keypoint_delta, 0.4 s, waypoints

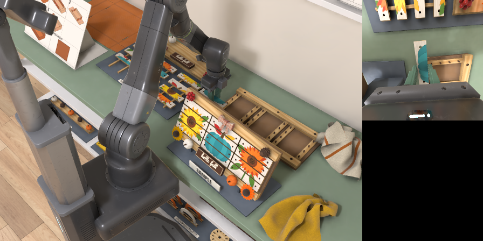R 106 1138 1180, -1 100 0, 71 0 71, 27. Base. Camera 1229, -1 73 68, 100 2 0

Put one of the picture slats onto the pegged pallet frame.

R625500414521500518482500481
